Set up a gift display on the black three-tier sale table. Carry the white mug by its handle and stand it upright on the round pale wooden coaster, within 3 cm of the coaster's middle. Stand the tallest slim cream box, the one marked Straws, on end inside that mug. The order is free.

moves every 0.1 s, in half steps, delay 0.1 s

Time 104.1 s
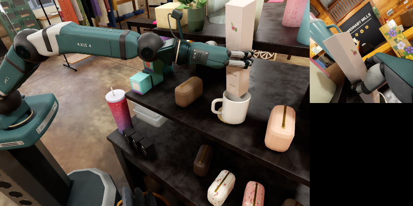C537 R548553368586524544544505411044t515517624i521575625m504576625e403536387

R501508502
R503516503
R503518501498500501500
R501512502
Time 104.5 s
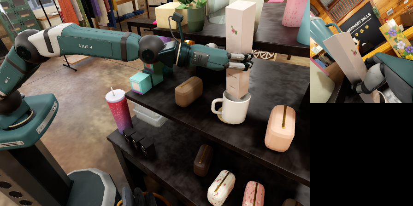C537 R549555369586524545545505411044t515517624i521575625m504576625e403537388

R498506501
hold
R500500500500500500500
hold
hold
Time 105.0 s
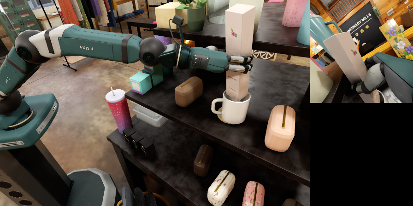C537 R549557369586524545545505411044t515517624i521575625m504576625e403537388

R503514503498500501500
R506528504495498504500
R509538505495498504500
R507538506495498504500
R507542506495498504500
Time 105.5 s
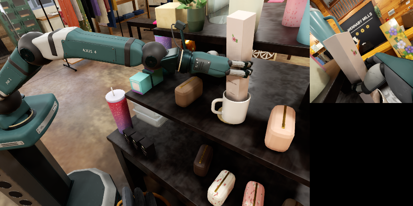C537 R550562370585527545546504411044t515517624i521575625m504576625e405539388

R505540507494498502500
R505538507494498502500
R504536505497498503500
R503534503
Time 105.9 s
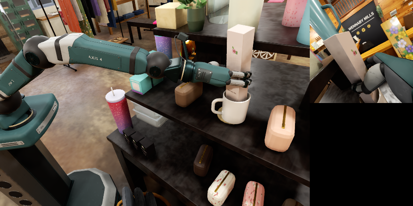C537 R551570371584530545547502412044t515517624i521575625m504576625e407542388

R501530502498500501500
R501524502
R501518502498500501500
hold
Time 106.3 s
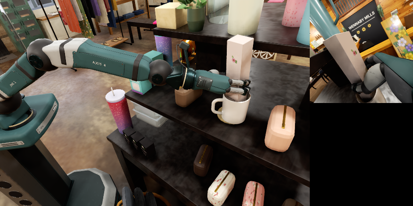C537 R552577371583532545548501412044t515517624i521575625m504576625e408545388

R500502500
hold
hold
R500500500t502512498i499492499m500495499
Rt501504500i500497500m500498500
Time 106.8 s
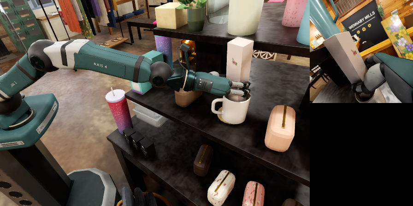C537 R552578372583533545548501412044t515517624i521575625m504576625e409545388

Rt500499500i500501500m500501500
Rt500497500i500503500m500503500
Rt500496500i500505500m500505500
Rt500484500i500518500m500516500
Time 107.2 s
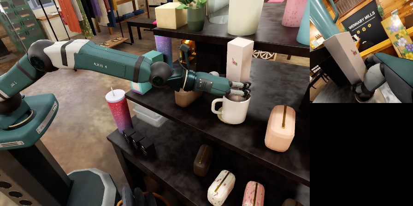C537 R552578372583533545548501412050t515514624i521578625m504579625e409545388

Ri500516500m500515500
Rt500490500
Ri500502500
hold
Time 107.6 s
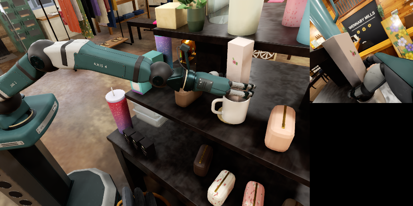C537 R552578372583533545548501412080t515499625i521594626m504594625e409545388

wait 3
R497500499
R497498497
R486492493
R475486487500502500500
R466482482500504500500
